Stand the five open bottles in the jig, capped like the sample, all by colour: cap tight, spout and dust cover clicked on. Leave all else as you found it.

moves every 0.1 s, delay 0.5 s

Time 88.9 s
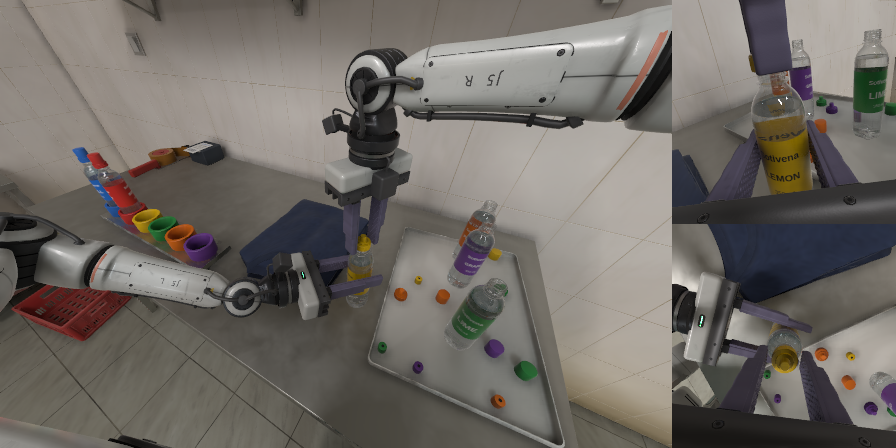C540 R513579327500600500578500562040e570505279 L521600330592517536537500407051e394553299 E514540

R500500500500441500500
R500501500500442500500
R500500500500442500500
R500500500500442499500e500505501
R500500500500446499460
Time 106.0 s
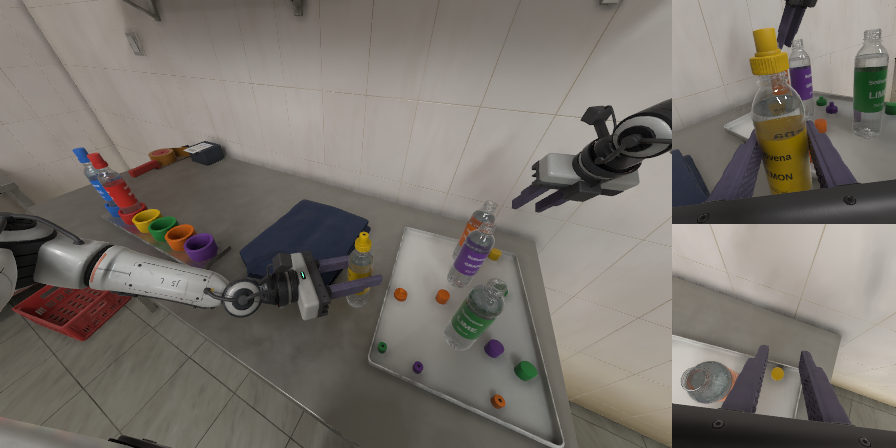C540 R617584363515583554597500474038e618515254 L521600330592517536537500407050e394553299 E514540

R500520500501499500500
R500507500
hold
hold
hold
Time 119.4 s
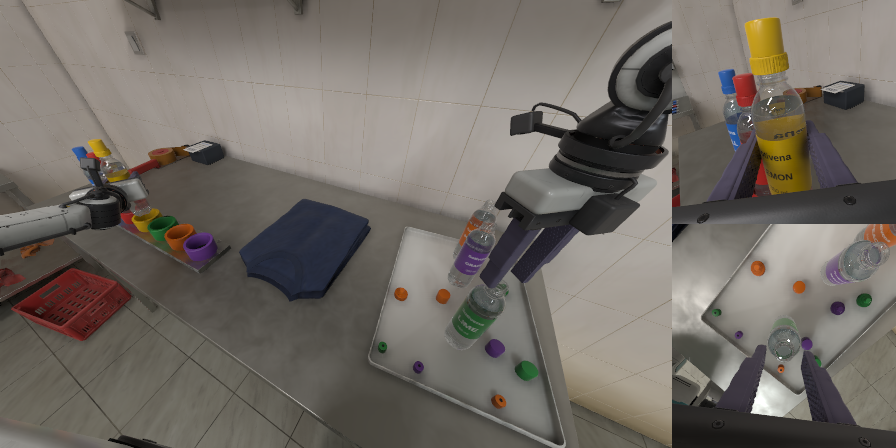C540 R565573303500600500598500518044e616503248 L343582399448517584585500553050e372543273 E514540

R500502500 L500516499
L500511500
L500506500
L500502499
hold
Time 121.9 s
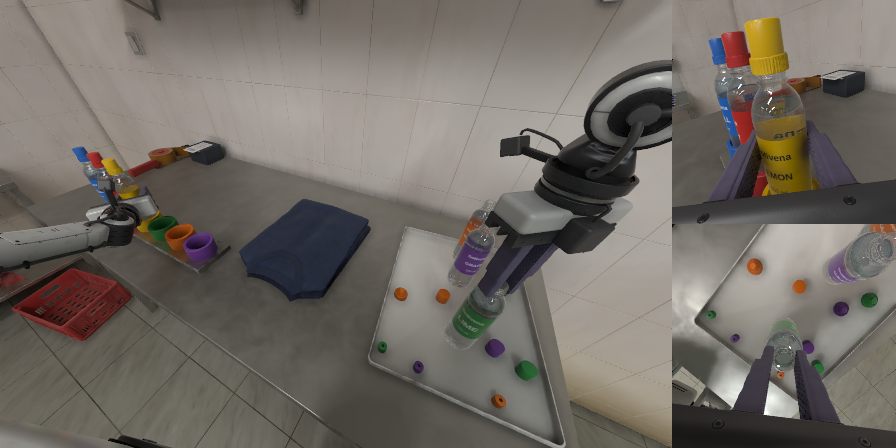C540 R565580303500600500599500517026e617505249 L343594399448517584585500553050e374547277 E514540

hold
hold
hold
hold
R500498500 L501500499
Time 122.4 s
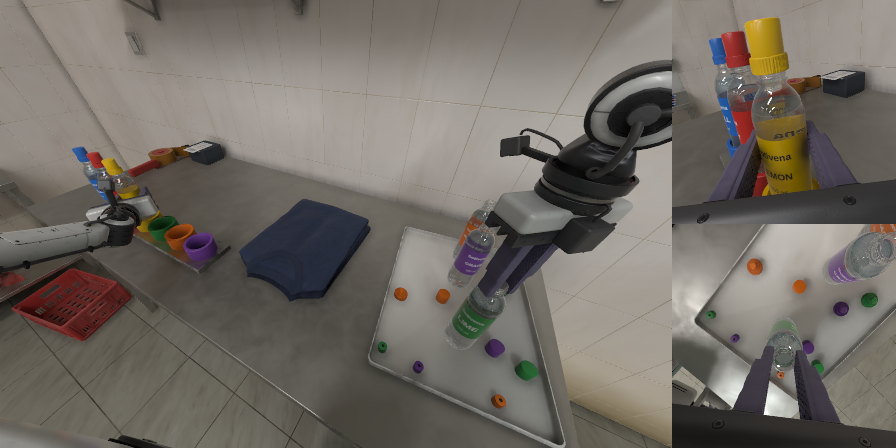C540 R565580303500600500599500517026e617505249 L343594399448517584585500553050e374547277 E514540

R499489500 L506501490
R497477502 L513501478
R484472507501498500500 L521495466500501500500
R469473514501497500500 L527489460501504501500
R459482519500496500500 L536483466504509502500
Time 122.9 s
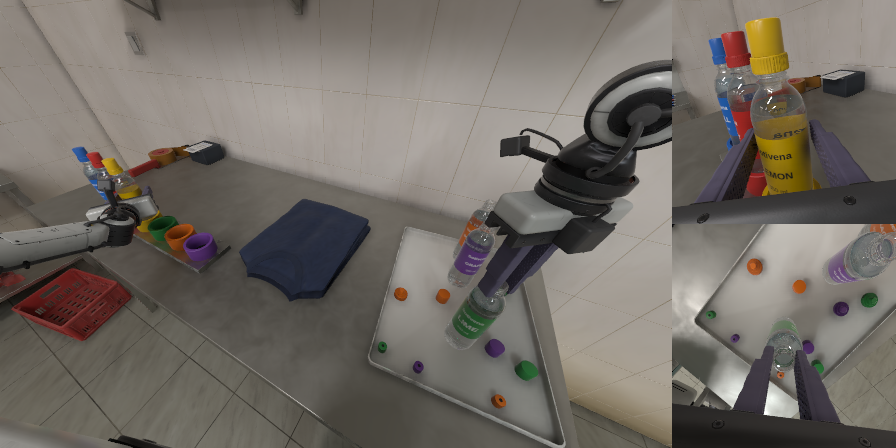C540 R565580303500600500599500517026e617505249 L343594399448517584585500553064e374547277 E514540

R454493521500495500500 L545481476506513503506
R452499522501495500500e461493530 L554487481507515503500
R452500522501495500500e459495527 L559495480508517503500
R451499522501495500500e457499526 L561501479509519502500
R451500522501495501500e456503525 L562503478508520502500
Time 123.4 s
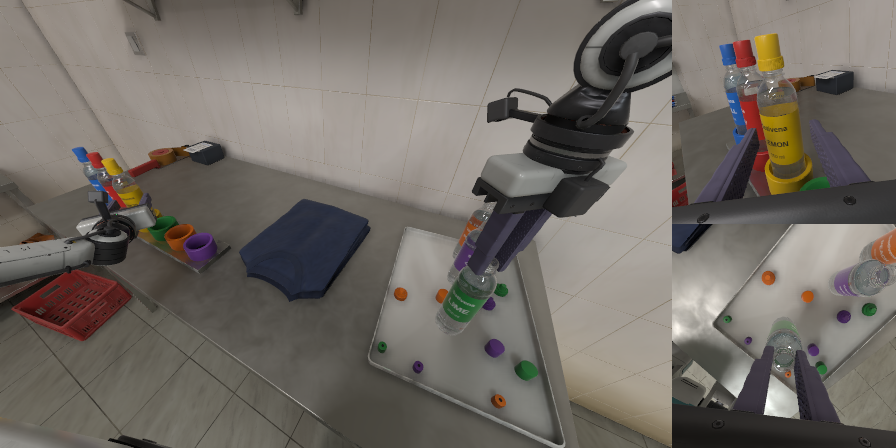C540 R556568307500600500598500520026e611501253 L354592384451515586587501549064e368543266 E514540

R453504522501495501500 L563503478506521501500
R457510520501496500500 L563504477505521500500
R471520514 L563505477503522500500
R486529507500499500500 L563506476501523500500
R497525502 L563505475500523500500
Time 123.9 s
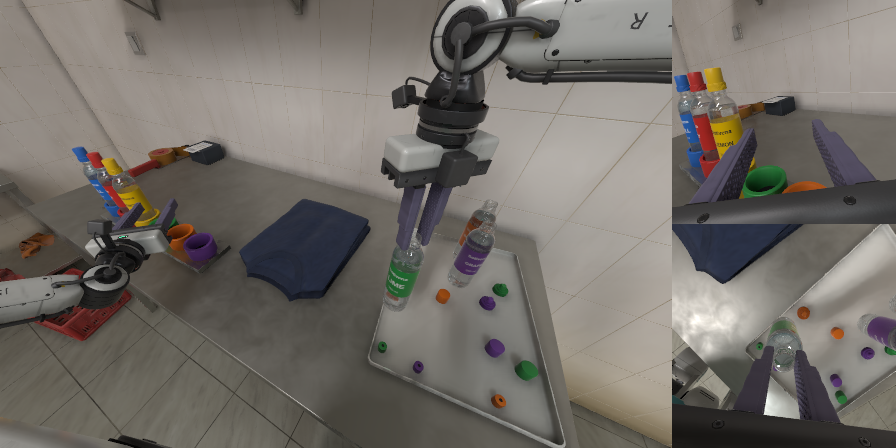C540 R530568319501600500596500529026e589498269 L384588373479501598598500521070e366541257 E514540

R500514500 L562505475500523500500
R500505500 L561506475500523500500
L562506474500523500500
L562506474500523500500
L560506474500522500500
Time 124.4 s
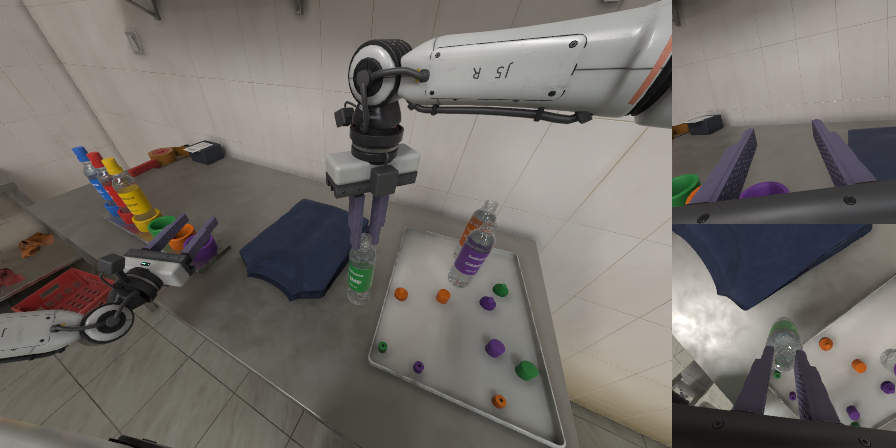C540 R514578327500600500594500534026e571504278 L417590360518495598598500482070e365541256 E514540

L560506473499521501500
L560506472498521502500e507508519
L559507472497521504500e509506521
L558507473496519506500
L558508474495518507500
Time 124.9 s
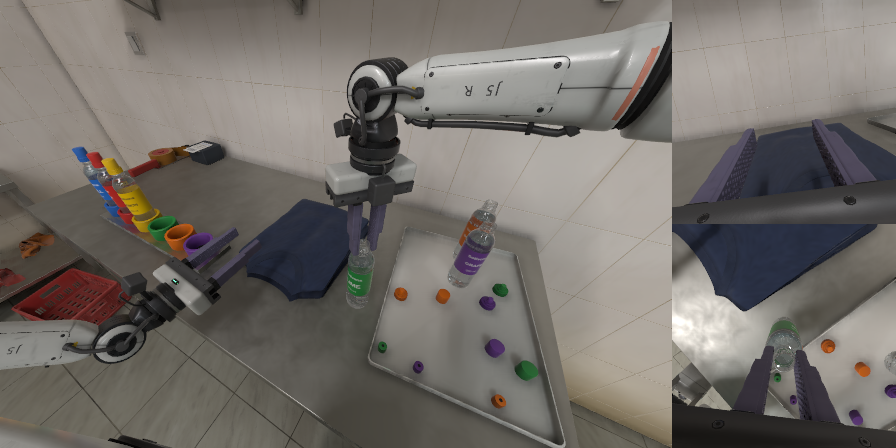C540 R514581327500600500594500534026e571506279 L451593346557495582582500443070e367544260 E514540

L559507476495517507500
L560507483496515507500
L559505490497512507500e529510539
L550503500498507505500
L539502508499503503500
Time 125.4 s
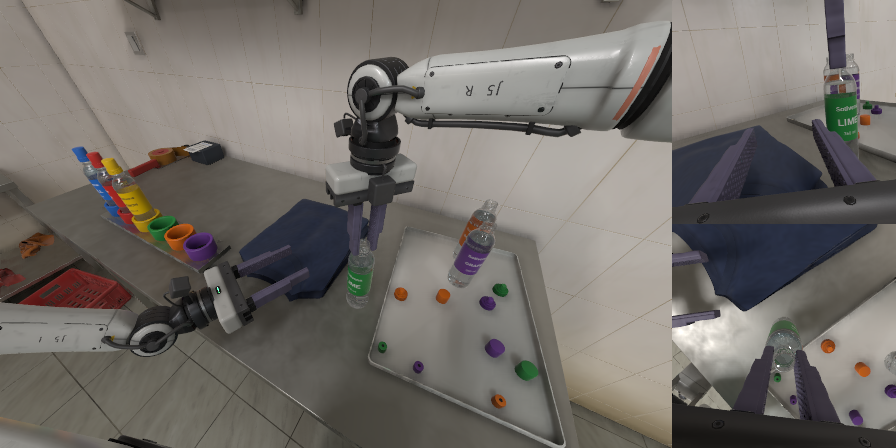C540 R514581327500600500594500534026e571506279 L483597331583504556556500417070e371548271 E514540

L530501511
L524500510
L514500506
hold
L500500501
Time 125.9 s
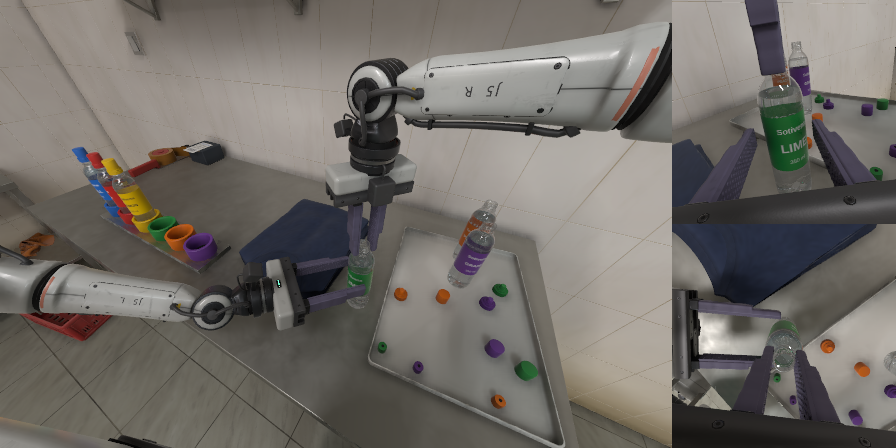C540 R514581327500600500594500534026e571506279 L513600326592516536537500407070e384554289 E514540

hold
R500501500500500501517 L500500500500500501496
hold
hold
R500501500500500500500 L499500500500500500496
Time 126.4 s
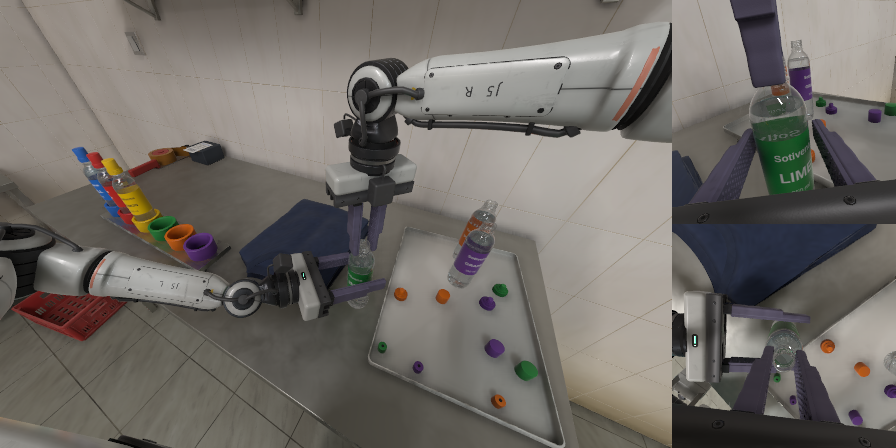C540 R514581327500600500594500534026e571506279 L522600330592517536537500407070e393556297 E514540

hold
L500500500500500500496
hold
L500500501500500500496
hold
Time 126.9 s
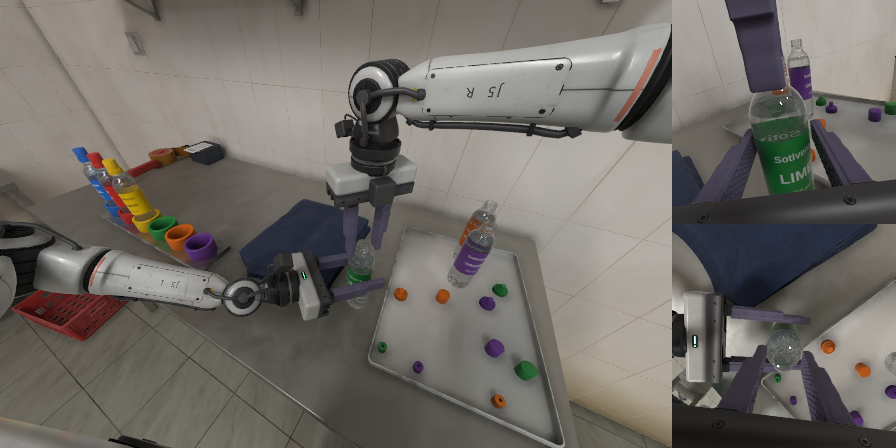C540 R514581327500600500594500534043e572506279 L522600330592517536537500407062e393555297 E514540

L500500500500500500496
hold
L500500500
L500500500500500500497
hold
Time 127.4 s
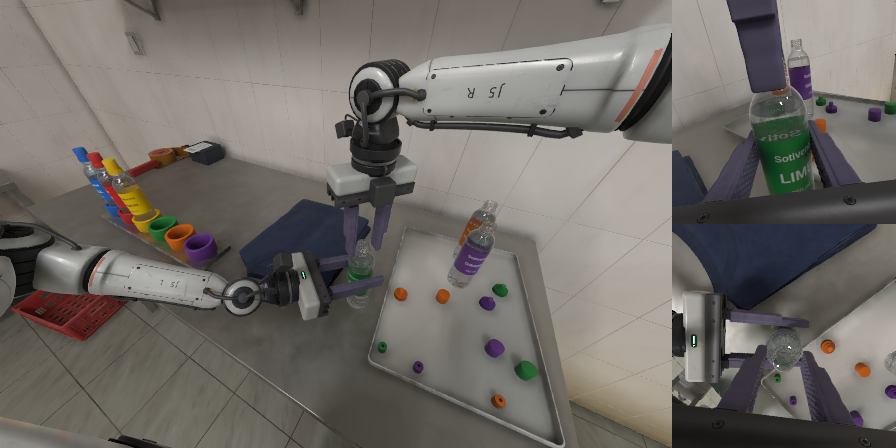C540 R514581327500600500594500534043e572506279 L522600330592517536537500407054e393555297 E514540

R500498500
R501488499
R504477497500499500500
R518475488500496500500
R533480477500492500500
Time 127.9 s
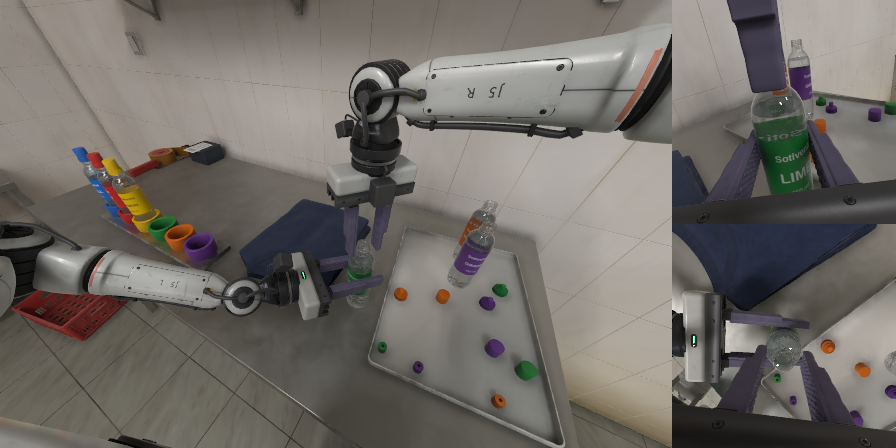C540 R514581327500600500594500534043e572506279 L522600330592517536537500407051e393555297 E514540

R544494470500487500500
R548508468500483500500e551500475
R548517467499480500500e550506474
R548519468499478499500
R549521472499476499500
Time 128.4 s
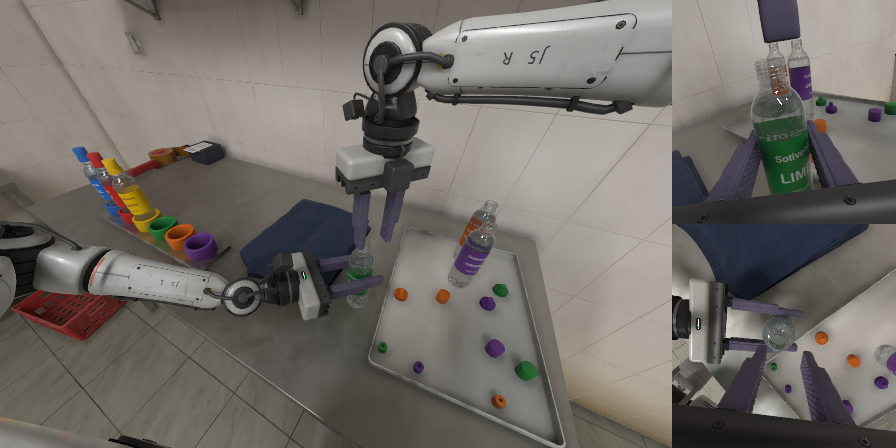C540 R519572323500600500593500538043e576503277 L522600330592517536537500407051e393556297 E514540

R551522477499475500500
R553523488499475500500
R553523500499475499500e528520475
R551523514499475499500
R548521525500475499500
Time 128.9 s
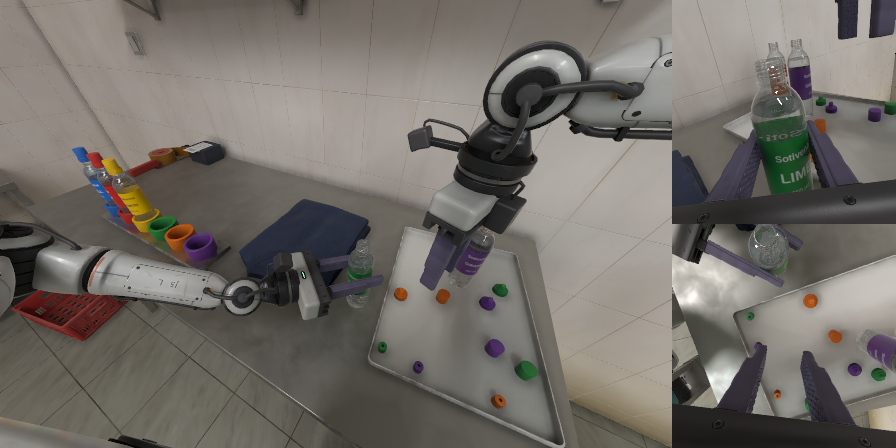C540 R545578306500600501574499568043e603503263 L522600330592517536536500407051e393555297 E514540

R546520532500476499500
R544519536500477499500
R543521537500478499500
R542523537501479499500
R538529535501481500500
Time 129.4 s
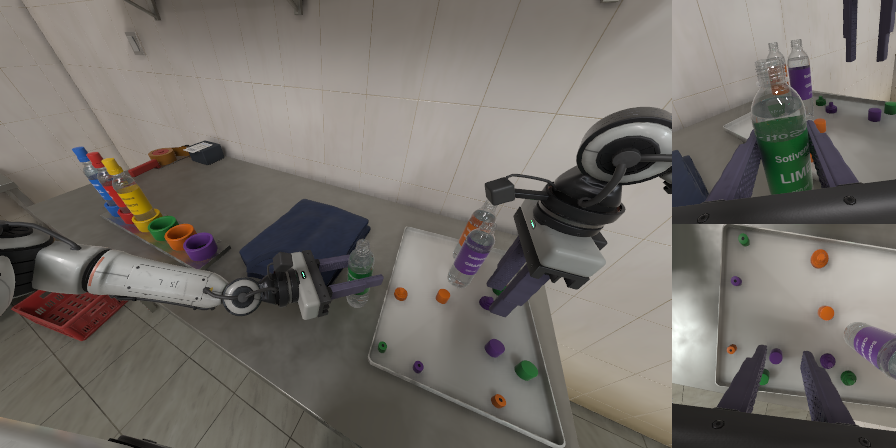C540 R573590306499600500535500594043e621515249 L522600330592517536537500407051e393555297 E514540

R532534531501484500500
R521535521501491499500e491515515
R510530512
R503518505502499499500
R500506502
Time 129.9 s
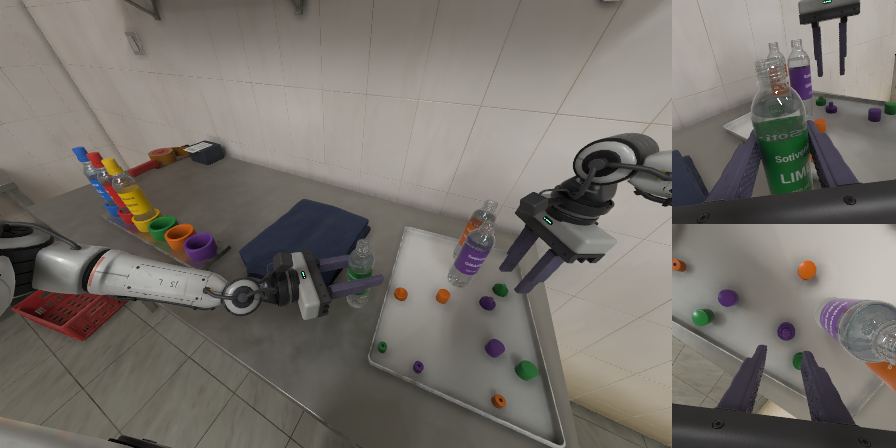C540 R597602325500600499495501600043e621525253 L522600330592517536537500407051e393555297 E514540

hold
hold
hold
hold
R500508500
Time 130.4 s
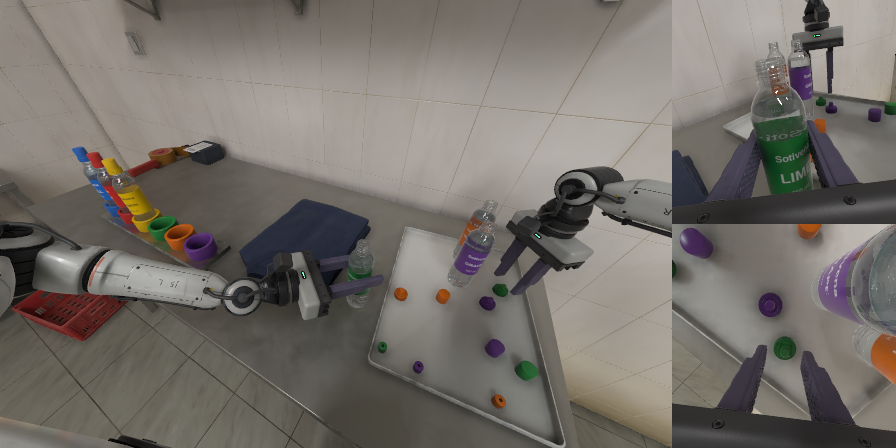C540 R605616332500600500483500598043e618533260 L522600330592517536537500407051e393555297 E514540

R499517500
R499521500
R500518500
R500511500
hold
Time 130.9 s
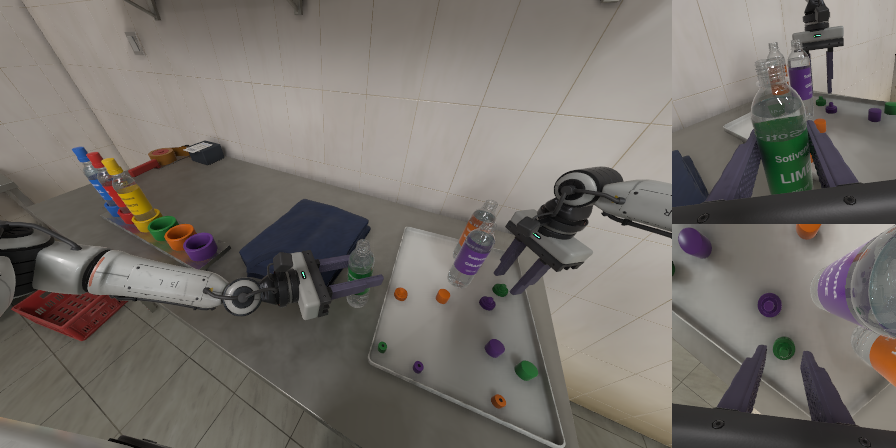C540 R605616332500600501483499598043e618533260 L522600330592517536537500407051e393555297 E514540

hold
R500500500500500500481
hold
hold
hold
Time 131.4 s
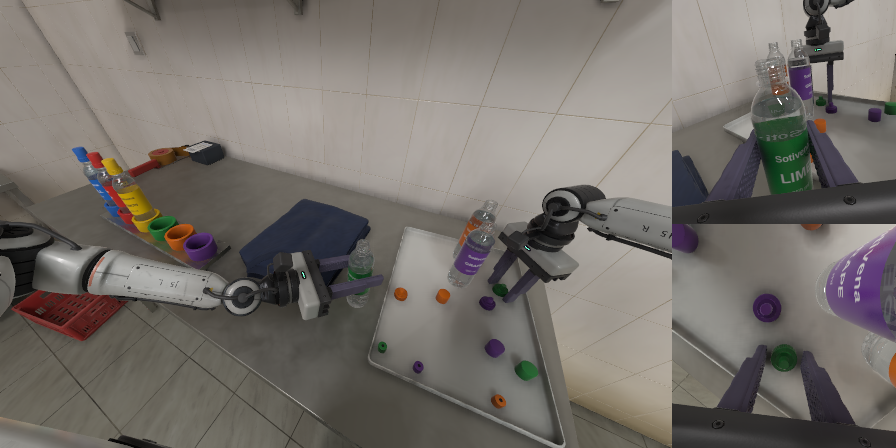C540 R604625332500600500483500599043e617537261 L522600330592517536537500407051e393555297 E514540

hold
hold
hold
hold
R499486500500500500490
R498471498
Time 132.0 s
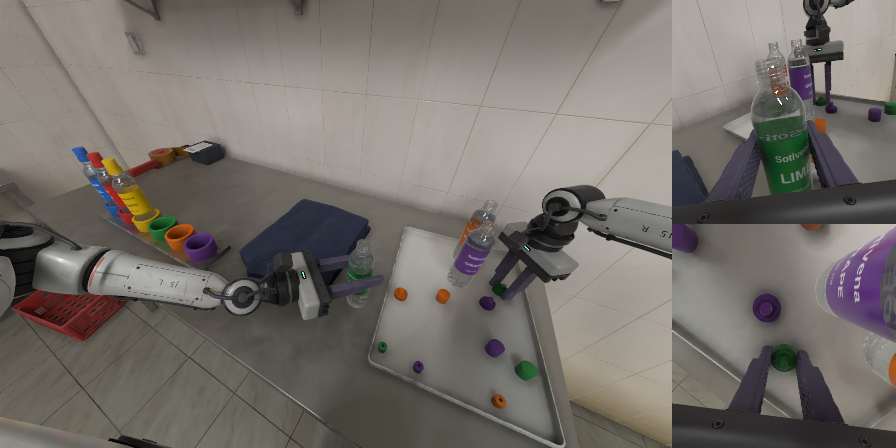C540 R604625332500600500483500599031e617537261 L522600330592517536537500407051e393555297 E514540

R491457492500498500500
R483452485499495500500
R473455476499489500500
R464463469499483501500e507479484
R459471464499478501500
R457477462499476500500
R455480463499475500500
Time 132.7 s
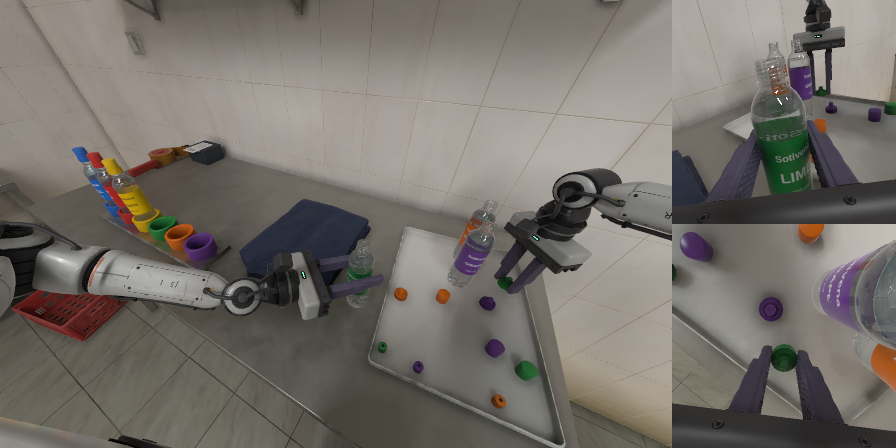C540 R603614331500600501482499598030e619532258 L522600330592517536537500407051e393555297 E514540

R454480465498473501500
R451479472499472501500
R448478481499471500500e483483517
R445478494499471500500e474481527
R445478507499472501500e467485533
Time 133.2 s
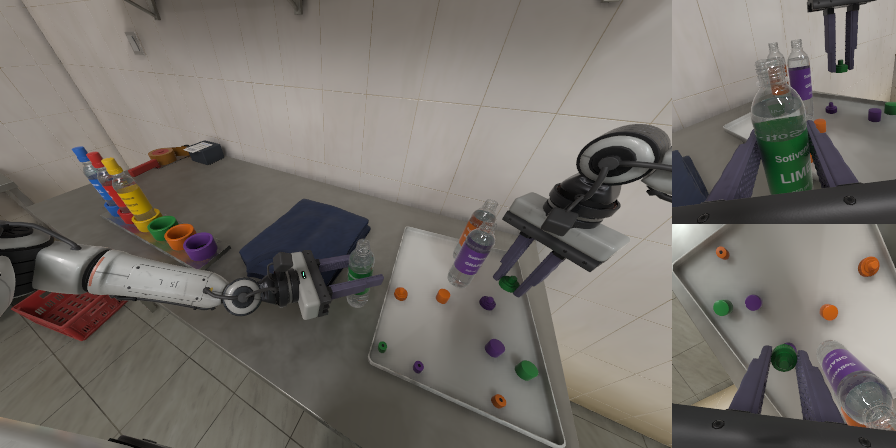C540 R584594314501600501451499587030e623522250 L522600330592517536537500407051e393555297 E514540

R447479519499472501500e462489535
R450480527500473501500e456492535
R451481532500475501500e454494532
R451482533501476500500
R452485534501478500500
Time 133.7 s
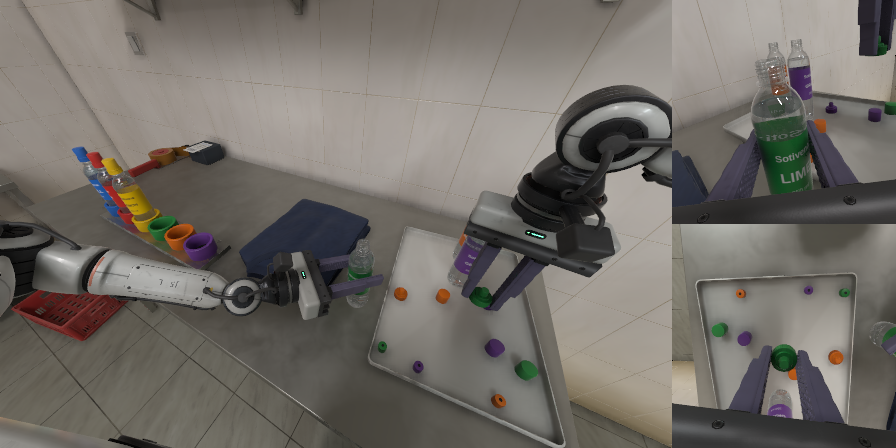C540 R557583302501600501414500551030e616514256 L522600330592517536537500407051e393555297 E514540

R454491532501481501500
R466505524501487501500
R480515515502493500500 L500500500500500500500
R493513507
R499505503
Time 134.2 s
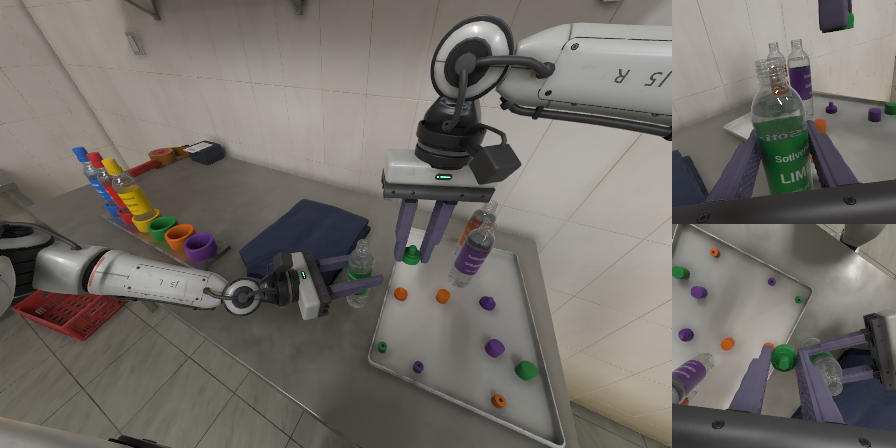C540 R529572316500600499400500504030e591510274 L522600330592517536537500407051e393555297 E514540

hold
hold
R500502499
R500504499
R500505500
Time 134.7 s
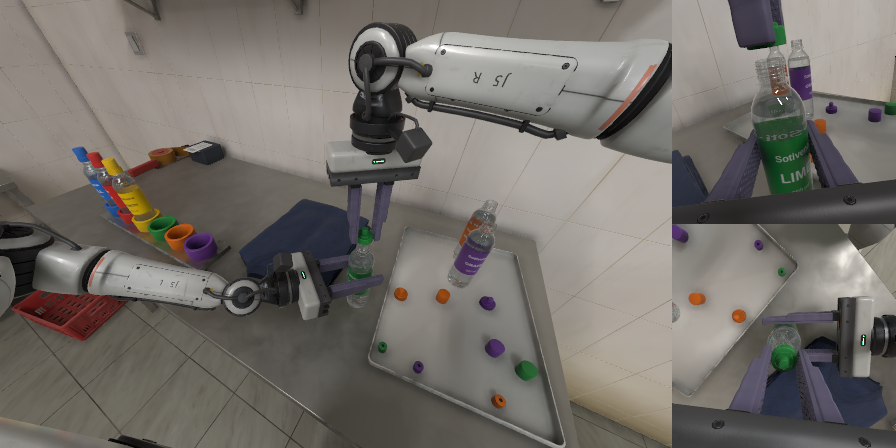C540 R514574327500600500402500483030e573513282 L522600330592517536537500407051e393555297 E514540

R500505500
R500506500
R500506500
R500504500
hold
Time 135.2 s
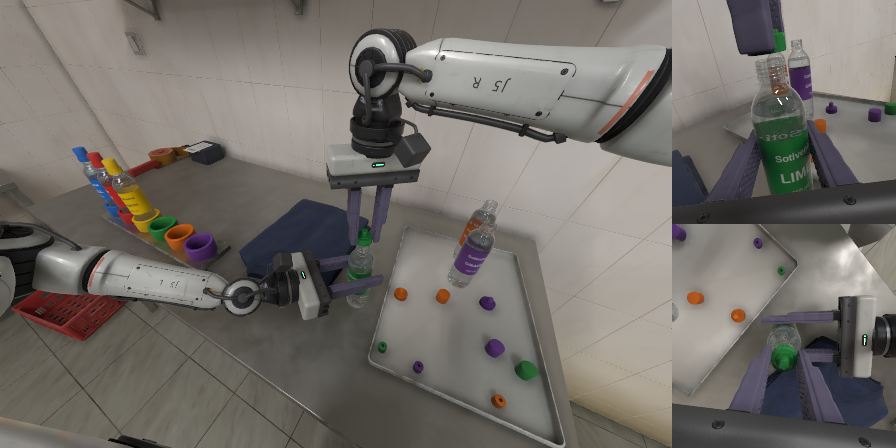C540 R514575327500600500401500483030e574514282 L522600330592517536537500407051e393555297 E514540

hold
R500502500499523500500
R500502500499547500500e497492498
R500502500500556500500
R500503500500556500500
